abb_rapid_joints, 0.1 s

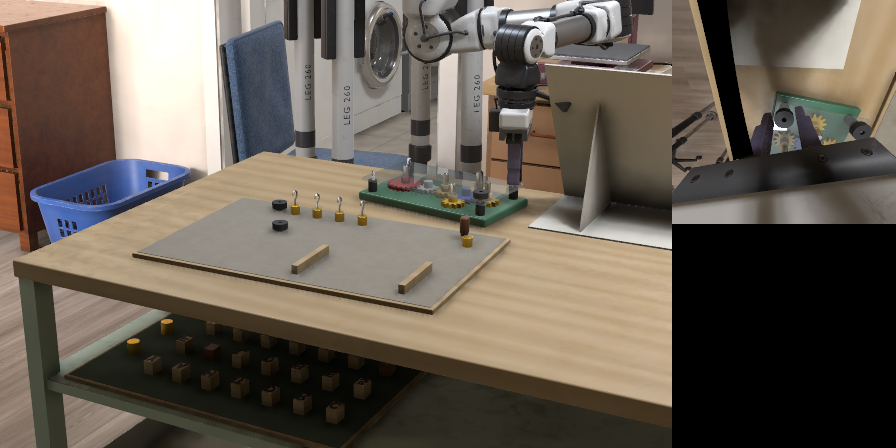R joints -46 99 88 108 -98 -89 -118, 714 -67 61, 1 1 -100, 83 -56 0, 31. Torso joints 607. Base. Camera 2339 -992 604, -89 33 -32, 35 94 -1
MoveAbsJ [-46.1,98.9,88.0,107.8,-98.4,-89.5,-117.9], vmax, fine, tool0;
g_MoveTo 31.1;
Set_torso [606.7];
Set_base [0.0,0.0,0.0];

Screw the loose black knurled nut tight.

MoveAbsJ [-46.3,100.0,88.9,107.7,-99.6,-88.1,-144.1], vmax, fine, tool0;
Set_base [-0.2,-0.1,0.0];
